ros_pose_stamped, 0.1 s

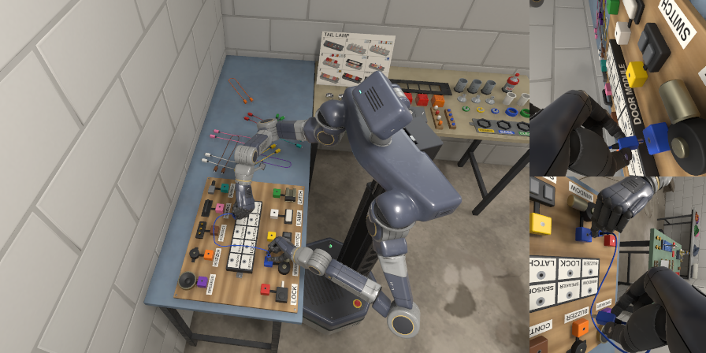R 495 -80 202, 58 1 -81, -28 94 -19, 1, tips 15 36 125, 16 60 125, 7 45 62, -10 43 56, -22 42 51. L 405 63 81, 74 -11 -67, 10 99 -5, 3, tips 16 -33 124, 16 -56 125, 7 -45 63, -10 -43 56, -22 -42 51. Base. Camera 584 588 1289, -18 -59 -79, -96 29 0
right_pose: {position: {x: 0.4945, y: -0.0796, z: 0.2015}, orientation: {x: -0.164, y: 0.938, z: -0.046, w: 0.303}}
right_gripper: {position: 0.0009}
right_thumb: {thumb_x: 0.0151, thumb_y: 0.0363, thumb_z: 0.1246}
right_index: {index_x: 0.0156, index_y: 0.0595, index_z: 0.1253}
right_middle: {middle_x: 0.0068, middle_y: 0.0449, middle_z: 0.0624}
right_ring: {ring_x: -0.0104, ring_y: 0.0432, ring_z: 0.0556}
right_little: {little_x: -0.0220, little_y: 0.0417, little_z: 0.0508}
left_pose: {position: {x: 0.4045, y: 0.0628, z: 0.0806}, orientation: {x: 0.038, y: 0.912, z: -0.044, w: 0.406}}
left_gripper: {position: 0.0026}
left_thumb: {thumb_x: 0.0157, thumb_y: -0.0330, thumb_z: 0.1240}
left_index: {index_x: 0.0160, index_y: -0.0562, index_z: 0.1253}
left_middle: {middle_x: 0.0067, middle_y: -0.0448, middle_z: 0.0630}
left_ring: {ring_x: -0.0100, ring_y: -0.0433, ring_z: 0.0557}
left_little: {little_x: -0.0220, little_y: -0.0422, little_z: 0.0505}
base: {forward: 0.0000, left: 0.0000, turn_left: 0.000}

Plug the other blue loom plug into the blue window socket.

right_pose: {position: {x: 0.4945, y: -0.0798, z: 0.2016}, orientation: {x: -0.164, y: 0.938, z: -0.045, w: 0.303}}
right_gripper: {position: 0.0000}
right_thumb: {thumb_x: 0.0176, thumb_y: 0.0545, thumb_z: 0.1184}
right_index: {index_x: 0.0186, index_y: 0.0415, index_z: 0.1183}
right_middle: {middle_x: 0.0068, middle_y: 0.0449, middle_z: 0.0632}
right_ring: {ring_x: -0.0102, ring_y: 0.0426, ring_z: 0.0556}
right_little: {little_x: -0.0215, little_y: 0.0416, little_z: 0.0507}
left_pose: {position: {x: 0.4044, y: 0.0627, z: 0.0747}, orientation: {x: 0.038, y: 0.912, z: -0.044, w: 0.406}}
left_gripper: {position: 0.0000}
left_thumb: {thumb_x: 0.0182, thumb_y: -0.0510, thumb_z: 0.1179}
left_index: {index_x: 0.0191, index_y: -0.0387, index_z: 0.1182}
left_middle: {middle_x: 0.0066, middle_y: -0.0443, middle_z: 0.0631}
left_ring: {ring_x: -0.0103, ring_y: -0.0427, ring_z: 0.0559}
left_little: {little_x: -0.0215, little_y: -0.0417, little_z: 0.0509}
base: {forward: -0.0001, left: -0.0001, turn_left: 0.000}
